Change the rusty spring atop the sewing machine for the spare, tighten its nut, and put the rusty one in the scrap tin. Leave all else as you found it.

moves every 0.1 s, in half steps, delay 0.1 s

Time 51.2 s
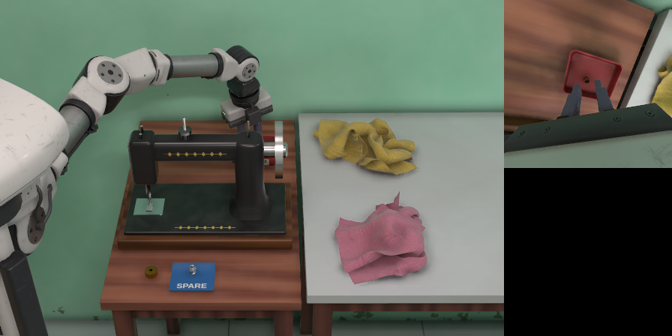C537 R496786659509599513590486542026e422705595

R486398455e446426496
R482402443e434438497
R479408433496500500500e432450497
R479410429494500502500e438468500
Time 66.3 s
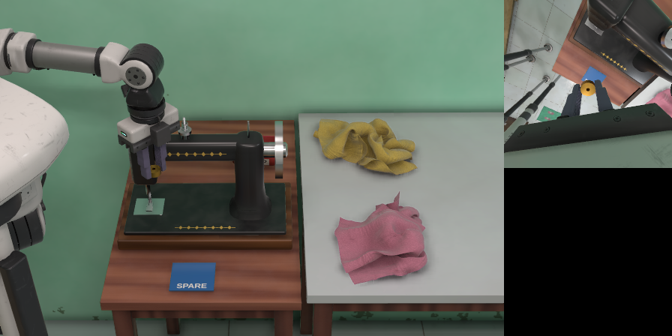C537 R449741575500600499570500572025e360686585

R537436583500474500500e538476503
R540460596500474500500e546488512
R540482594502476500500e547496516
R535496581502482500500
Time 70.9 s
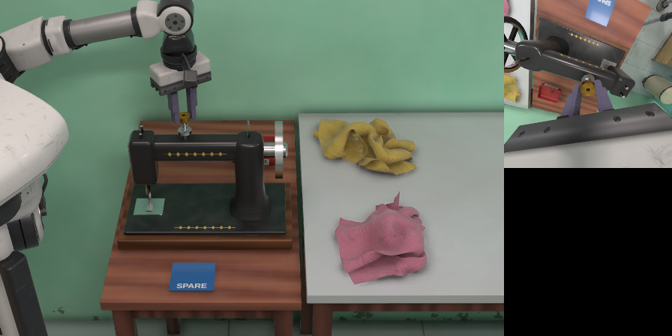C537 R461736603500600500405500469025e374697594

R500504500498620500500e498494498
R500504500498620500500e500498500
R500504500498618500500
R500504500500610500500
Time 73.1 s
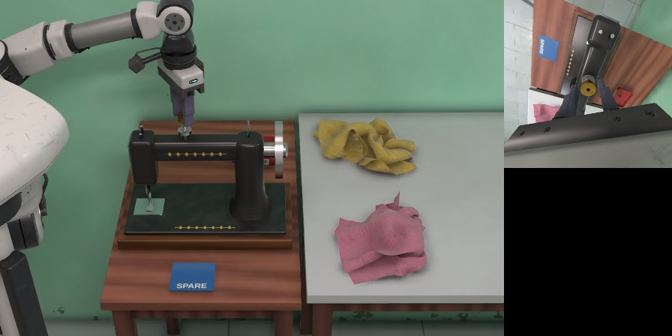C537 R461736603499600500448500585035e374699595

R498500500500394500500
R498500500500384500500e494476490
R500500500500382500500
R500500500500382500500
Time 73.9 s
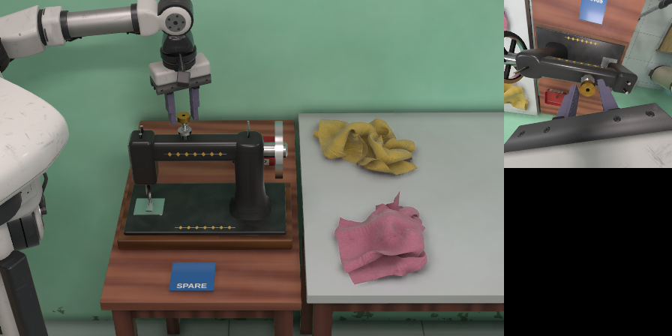C537 R461737603500600499412499453035e373687590

R500500500500380500500e500496498
R500500500500382500500e500500500
R500500500500382502500e500496498
R500500500500382502500e502504502
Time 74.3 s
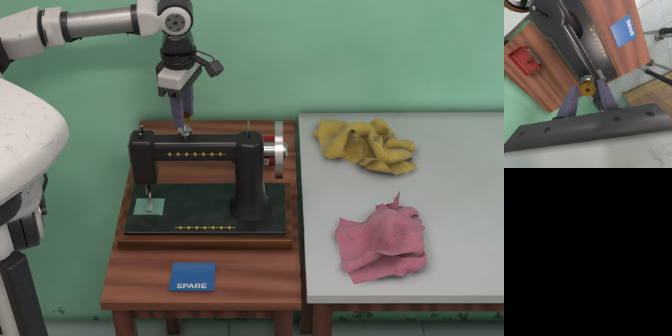C537 R461736603500600499486499401035e373688590

R500500500500382500500e500502500
R500500500502382500500e500504502
R500500500500380500500e498500500
R500500500500380500500e500494498
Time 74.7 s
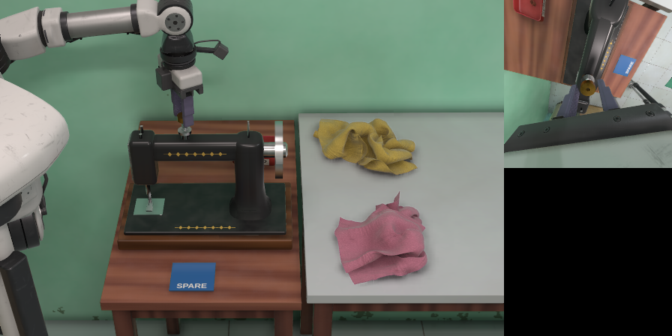C537 R461737603500600500564500423035e373688591

R500500500500382500500e500500500
R500500500500382502500e502498500
R500500500500382502500e502504502
R500500500500380502500e500492496
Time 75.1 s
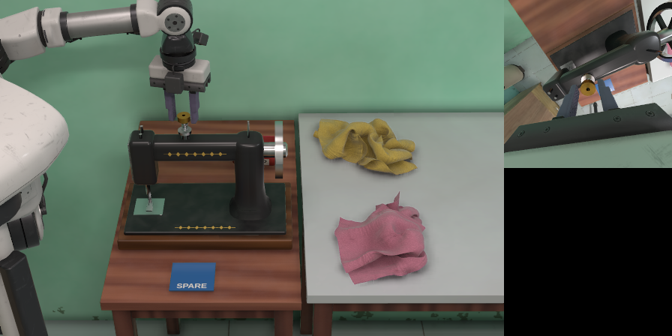C537 R461737603500600499600500495035e373688590

R500500500500382500500e500502500
R500500500502386500500e498496498
R500500500500396500500e500496498
R500500500500418500500e502508504
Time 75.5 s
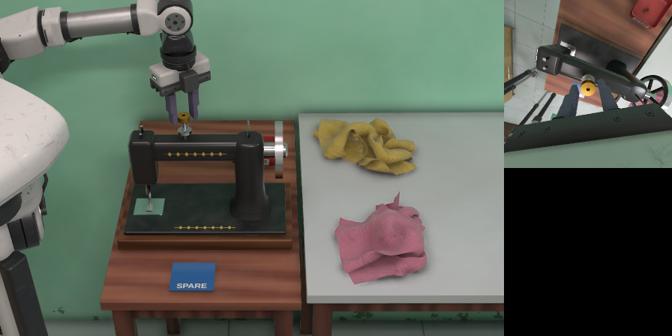C537 R461737603500600499578500562035e372688590

R500500500500454500500
hold
hold
R500500500500500500480
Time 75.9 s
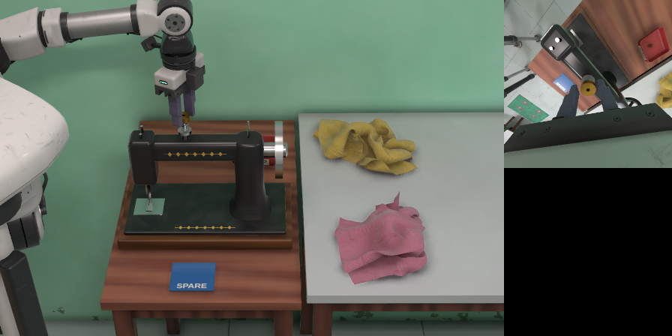C537 R461737603500600500549500587035e372688591

hold
hold
hold
hold
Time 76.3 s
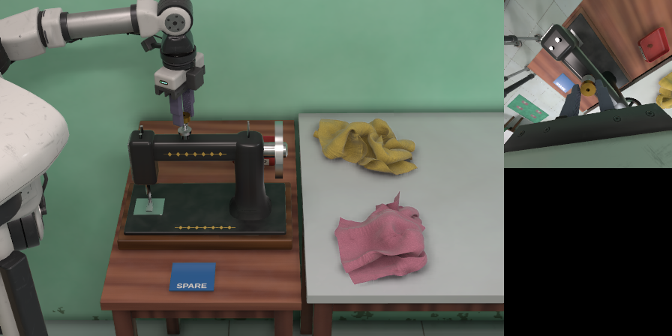C537 R461737603500600500549500587026e372688591

hold
R500500498500516500500
R500500498500552500500
R500500498500586500500e503534514
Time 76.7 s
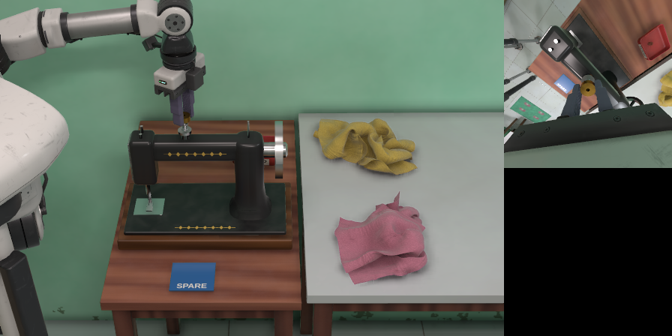C537 R461737603500600500561500579025e373689591

R500500498500606500500
R500500498498616500500
R500500498498620500500
R500500498500620500500e502508502
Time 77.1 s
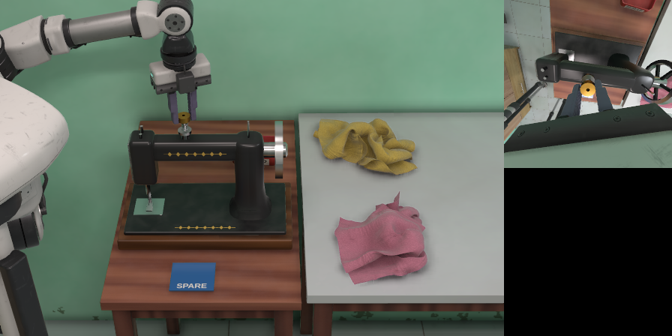C537 R461737603500600500599500513025e374697594

R500500498500620500500
R500500498498620500500e500494498
R500500498498620500500e500498500
R500500498498620500500e500504502
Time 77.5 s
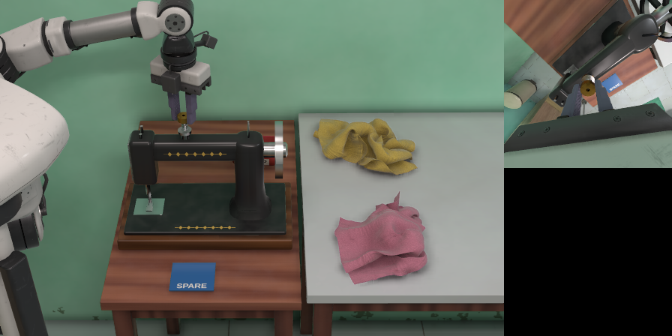C537 R461737603500600500576500435025e374696594

R500500498498618500500e500500500
R500500498498618500500
R500500498498618500500e498494498
R500500498498620500500e498500500
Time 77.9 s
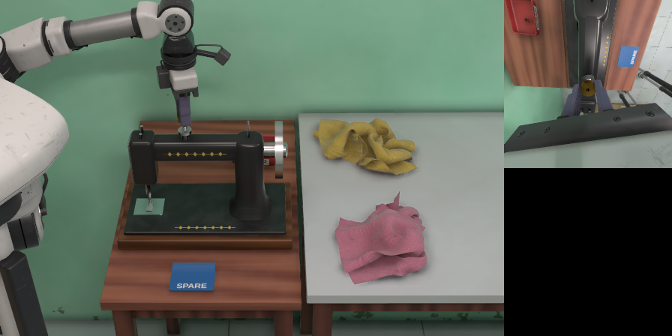C537 R461737603499600500504500400025e374697594

R500500498498620500500e500506502
R500500498498620500500e500502500
R500500498498618500500
R500500498498618500500e500494498
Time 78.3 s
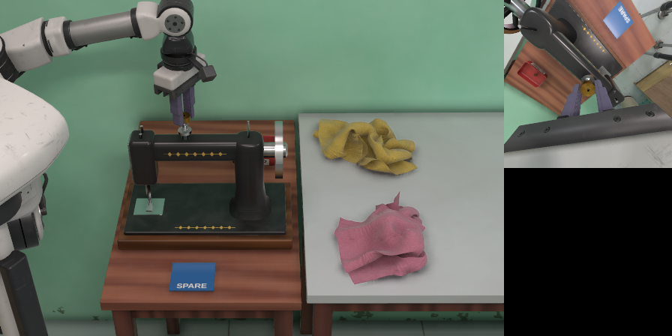C537 R461737603500600500428500430025e374697594

R500500498498618500500e500498500
R500500498498618500500e502504502
R500500498498620500500e502500500
R500500498498620500500
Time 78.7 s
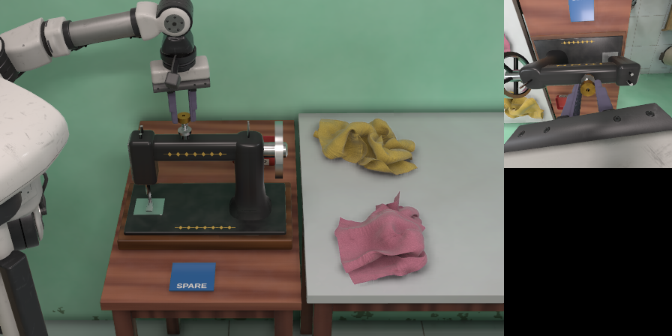C537 R461737603500600500400500506025e373697594

R500500498498618502500e500500500
R500500498498614502500e502498500
R500502498500604500500
R500502498500582500500
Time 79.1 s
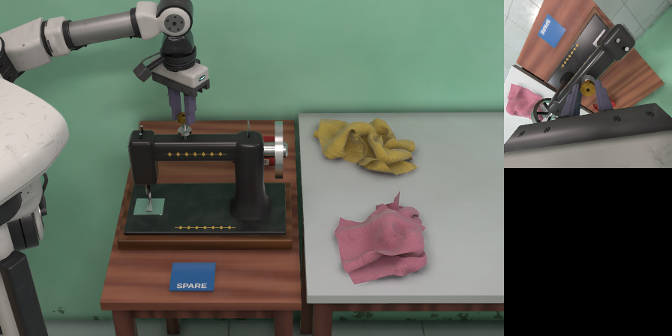C537 R461737603500600500434500575025e373697594

R500502498500546500500
hold
hold
R500500500
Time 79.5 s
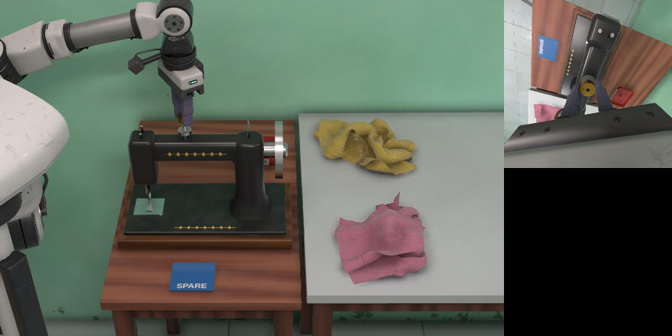C537 R461737603500600500451500587025e374699595

hold
hold
hold
R500500500500500500510
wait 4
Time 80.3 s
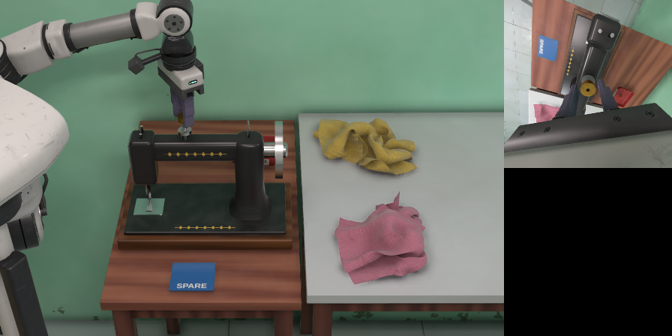C537 R461737603500600500451500587035e374699595

R500500500500476500500
R500500498500438502500
R500500498500406502500
R500500500500390500500
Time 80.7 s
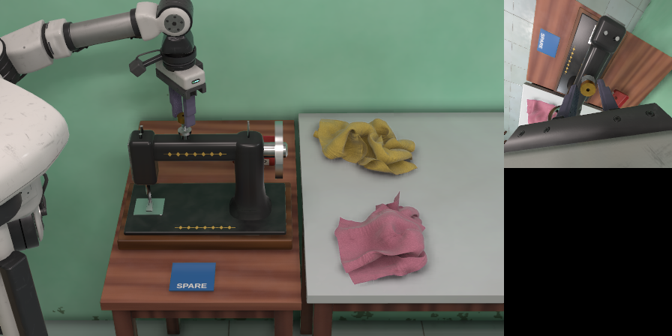C537 R461737603500600500435500576035e374698594

R500500502500384500500
R498500502500382500500e495458484
R500498500500380500500
R500498500500380500500e498482492
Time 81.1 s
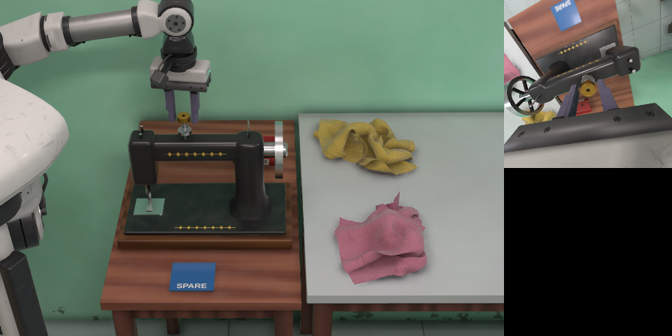C537 R461737603499600499400499497035e373688591

R500500500500382500500
R500502500500382500500e500508504
R500500500500382500500e500500500
R500500500500382500500e500504502
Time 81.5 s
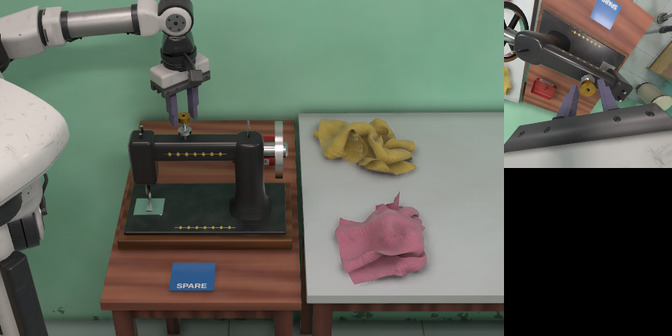C537 R461737603500600499435499424035e373688591

R500500500500382502500e500496498
R500498500500382502500e500502502
R500500500500380500500e500502500
R500500500502380500500e498506502
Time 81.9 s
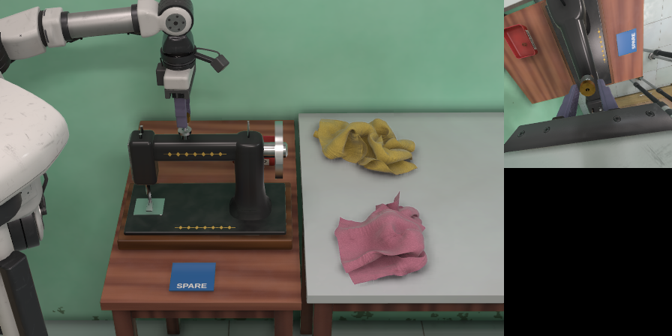C537 R461737603499600499513499401035e373688591

R500500500502382500500e500502500
R500498500500382500500e500494498
R500500500500382500500e500500500
R500500500500382502500e500496498
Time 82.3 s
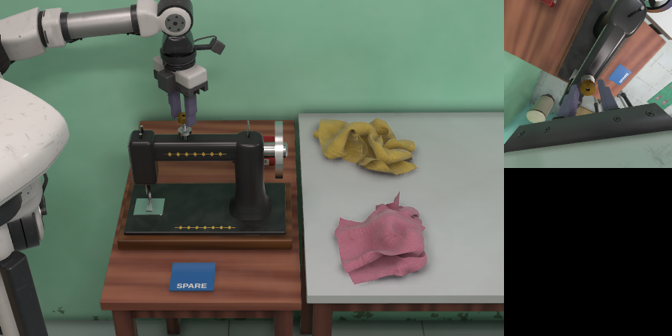C537 R461737603500600499582500443035e372688590

R500500500500382502500e502504502
R500498500500380500500
R500500500500380500500e500504502
R500500500500382500500e500500500
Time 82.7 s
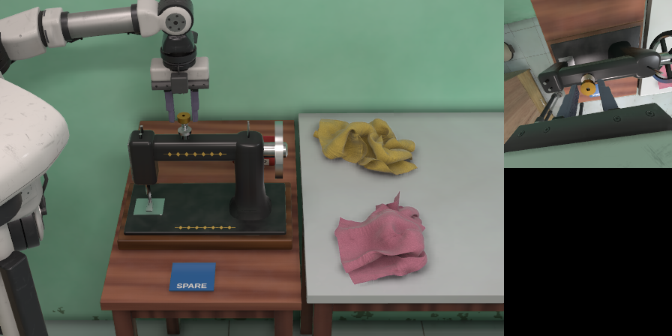C537 R461737603500600499597500522035e372687590

R500502500500390500500e502510504
R500500500500400502500e500500500
R500500500500428502500
R500498500500464500500
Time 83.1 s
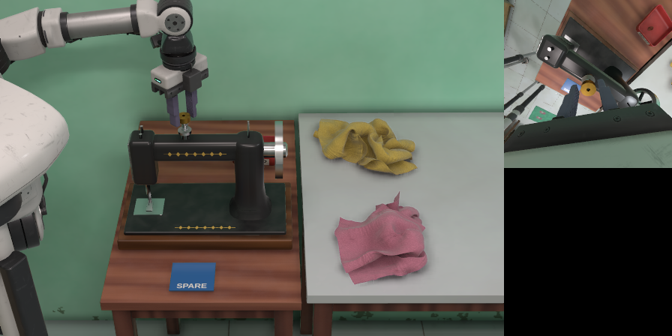C537 R461737603500600499557501582035e373687590

R500500500
R500500500500500500480
hold
hold
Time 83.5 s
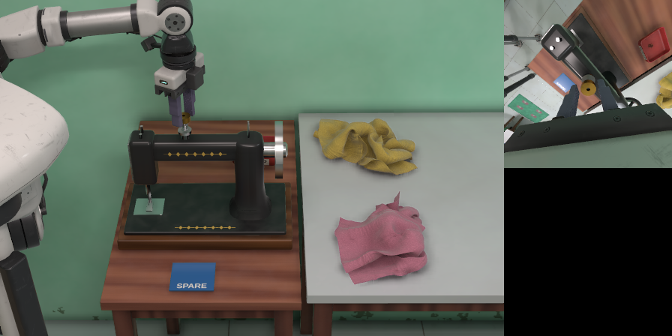C537 R461737603500600499549501587035e373687590

hold
hold
hold
hold
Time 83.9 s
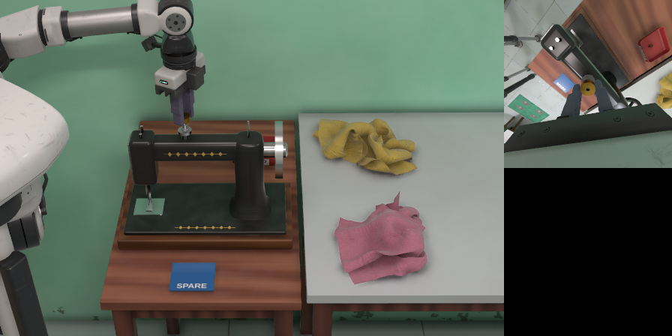C537 R462737603500600499549501587025e373687590

R500500500500524500500
R500500500500562500500
R500500500500594500500e501538516
R500500498500610500500
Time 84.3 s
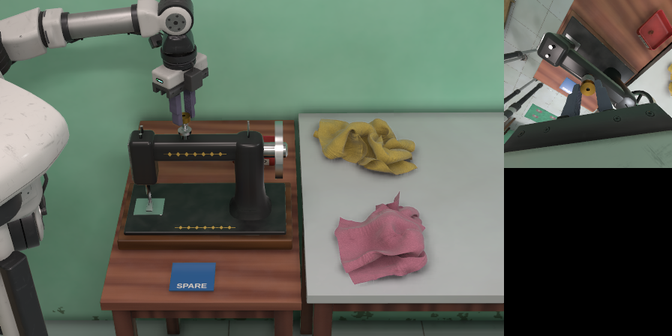C537 R461737603500600500578501563025e373691592

R500500498500616500500
R500502498498618498500
R500500498498620498500e500514504
R500502498498620500500
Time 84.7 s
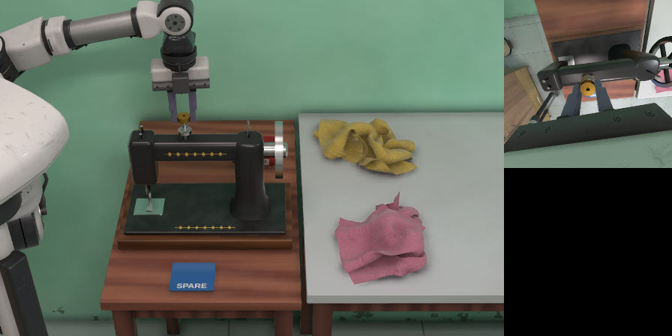C537 R461737603500600500600500497025e374696594

R500502498500618498500e498498498
R500502498498618498500e498496498
R500502498498620500500
R500502498498620500500e500500500
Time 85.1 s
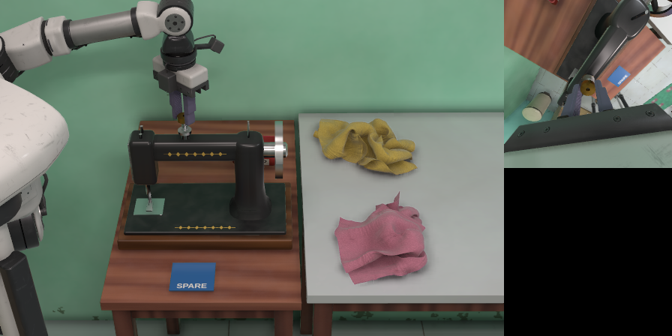C537 R461737603499600500565500424025e374696594

R500502498498618500500
R500502498498618500500e498496498
R500502498498618500500e498494498
R500502498498620500500
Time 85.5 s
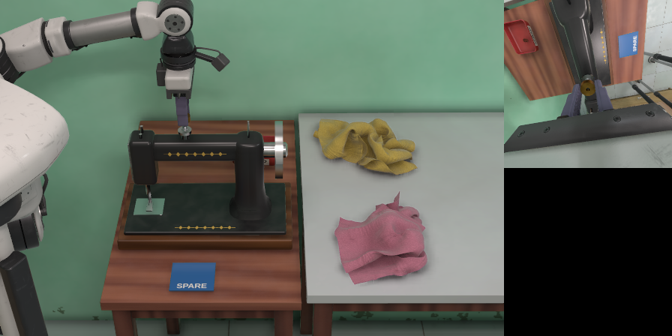C537 R461737603500600500477500403025e373696594

R500502498498620500500e502504502
R500502498498618500500e504504502
R500502498498618500500e500494498
R500502498498618500500e500494498
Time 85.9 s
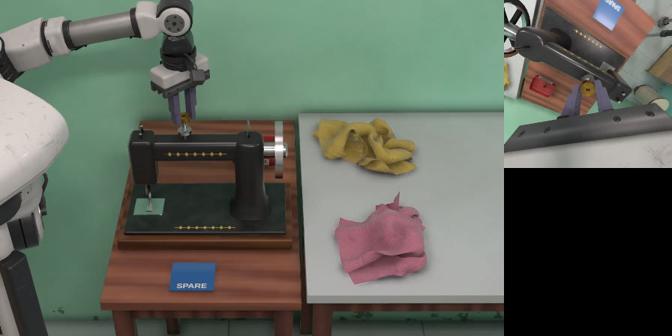C537 R461737603500600500412500452025e373697594

R500502498498620502500
R500502498498620502500e502504502
R500502498498618502500e502504502
R500502498498618502500e502506502
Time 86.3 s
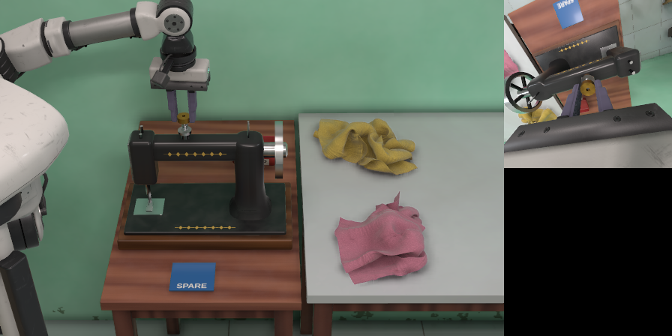C537 R461737603500600500403500523025e373697594

R500502498498612502500e500494498
R500502498500602500500
R500502498500572500500
hold
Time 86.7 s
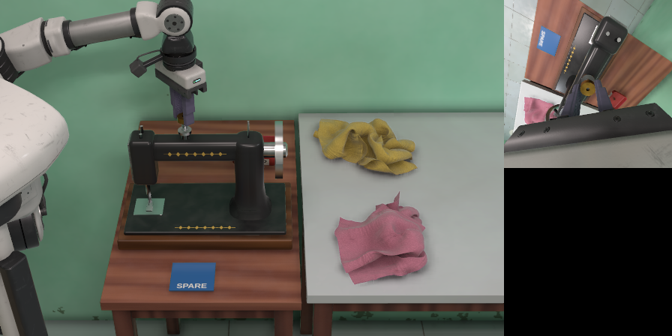C537 R461737603500600500448500585025e374698594

R500502498500508500500
hold
R500500500
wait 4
R500500500500500500510
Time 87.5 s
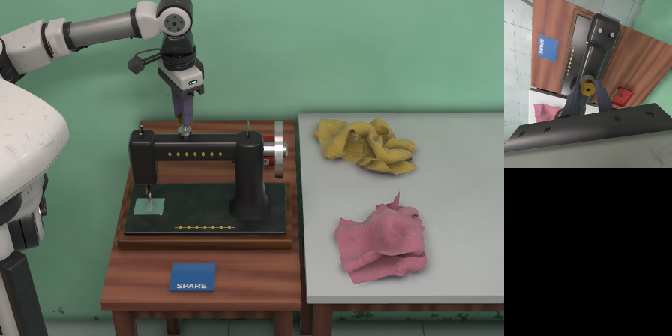C537 R461737603500600500451500587025e374698594

hold
hold
hold
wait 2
R500500500500482500500
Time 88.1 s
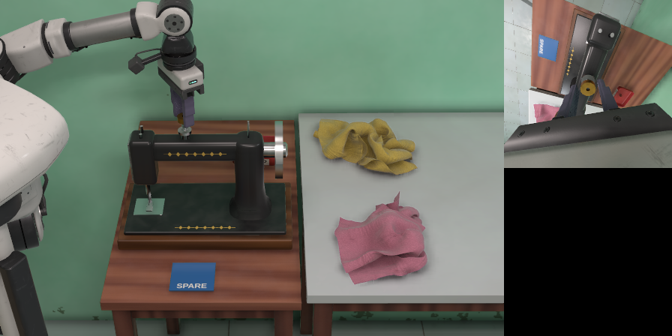C537 R461737603500600500451500587035e374698594

R500500498500446502500
R500502498500412502500
R500500500500392500500
R498500502500384500500
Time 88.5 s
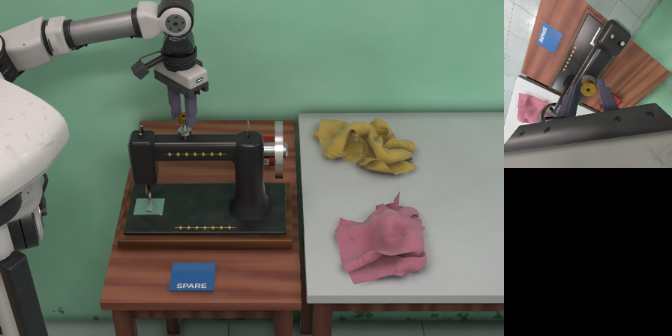C537 R462737603499600500425500566035e374695593

R498500502500382500500e495458484
R500500500500382500500e497464486
R500500500500382500500e498488494
R500500500500382500500e500502500
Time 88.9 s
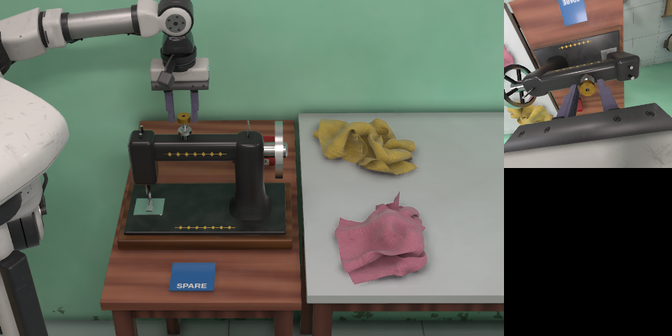C537 R461737603499600499402499480035e373688590

R500500500500382500500e500506502
R502498500500380500500
R500500498500380500500e500502500
R500500500502382502500e500498500
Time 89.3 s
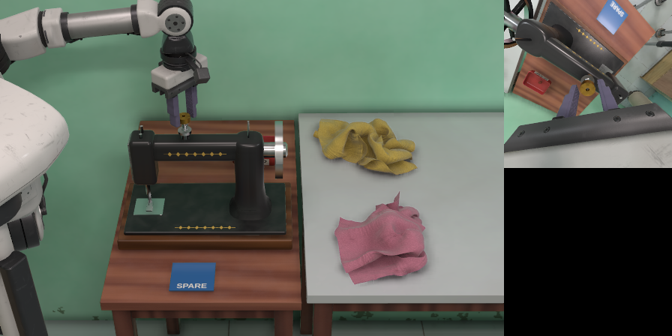C537 R461737603500600499449499414035e373687590

R500502500500382500500e500514506
R500500500500382500500
R500500500500382500500e500508502
R500498500500382502500
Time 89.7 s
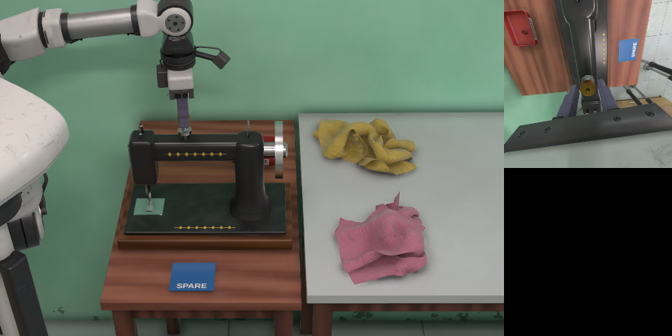C537 R461737603500600499529499404035e372688590

R500500500500380500500e500504502
R500500500502380500500e500498500
R500502500500382500500e500510504
R500500500500382502500e502500500
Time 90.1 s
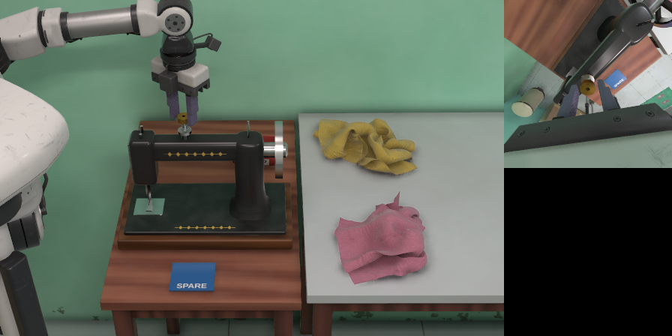C537 R461737603500600500590500457035e372688591

R500500500500382500500e500494498
R500500500500382500500e502498500
R500500500500382500500e500500500
R500500500500386502500e502506502
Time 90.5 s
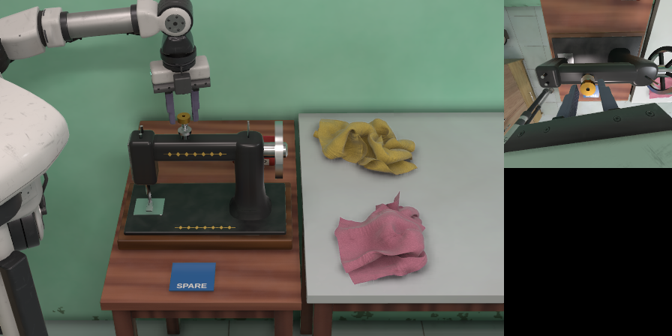C537 R461737603500600499593500538035e372688590

R500500500500396502500
R500500500500422500500
R500498502500458500500
R500500500
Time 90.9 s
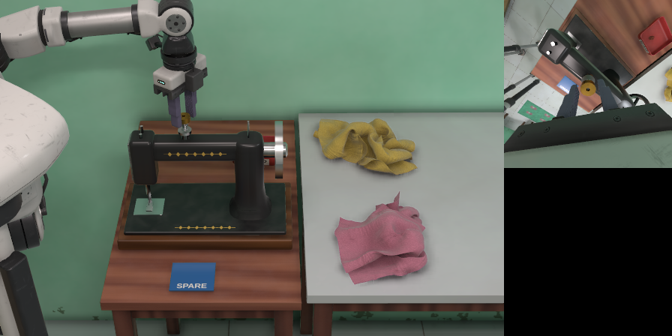C537 R461737603500600499551501586035e373686589

hold
R500500500500500500480
hold
hold
